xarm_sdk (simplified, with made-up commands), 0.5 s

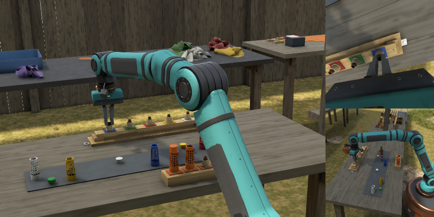R 874 308 76, 0 0 -100, 0 100 0, 11. Camera -786 497 634, 93 -22 -30, -24 -97 -3
arm.set_servo_cartesian([874.2, 307.9, 76.1, -179.8, -0.2, -179.9])
arm.set_gripper_position(86)

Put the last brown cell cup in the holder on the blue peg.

arm.set_servo_cartesian([874.9, 307.9, 76.3, -179.8, 0.1, -179.9])
arm.set_gripper_position(186)
